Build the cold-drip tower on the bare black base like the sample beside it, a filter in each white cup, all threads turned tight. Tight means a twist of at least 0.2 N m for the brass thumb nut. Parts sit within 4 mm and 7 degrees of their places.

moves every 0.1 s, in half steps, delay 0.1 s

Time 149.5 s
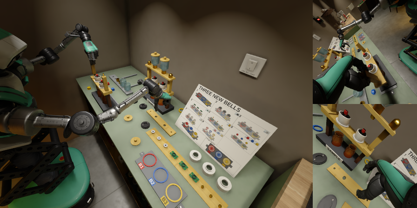C539 R516638416502600499569500572064t515508624i524587626m506586626r490540566l478539559e434609348 L390602489499600498440501580018t514470624i523438625m506437625r490457556l478459551e310599504

R503594497501522498500
R501572498500516500500
R498550499500510500500
R500524500
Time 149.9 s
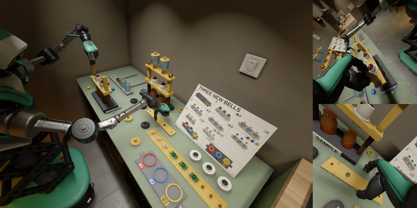C539 R517658416502600499579499561064t515508624i524587626m506586626r490540566l478539559e433616347 L390602489499600498440501580018t514470624i523438625m506437625r490457556l478459551e310600504

R500506500
hold
hold
hold
R500500500 L499504497503502499500
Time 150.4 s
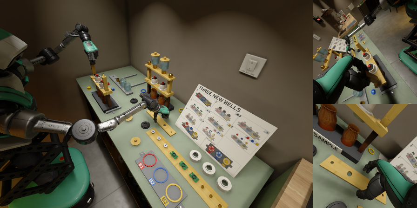C539 R517661416502600499580499559064t515508624i524587626m506586626r490540566l478539559e432617347 L390602489499600498440501580018t514470624i523438625m506437625r490457556l478459551e310600504

L497508497503502497500
L497510497503500497500
L498508499
L500510500
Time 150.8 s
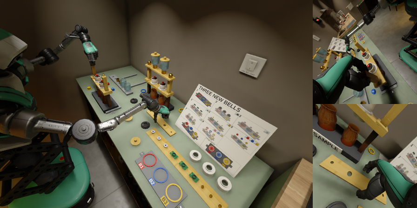C539 R517661416502600499580499559064t515508624i524587626m506586626r490540566l478539559e432617347 L390604488501600500440500580018t514470624i523438625m506437625r490457556l478459551e309601504

L500512500
L500512500
L498510499
L498508499
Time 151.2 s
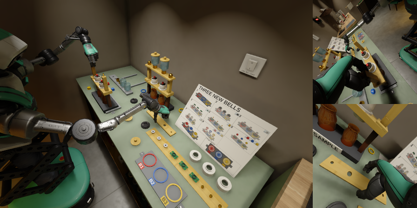C539 R517661416502600499580499559064t515508624i524587626m506586626r490540566l478539559e432617347 L390606488501600500440500580018t514470624i523438625m506437625r490457556l478459551e308602504

L500508500
L500506500
hold
hold
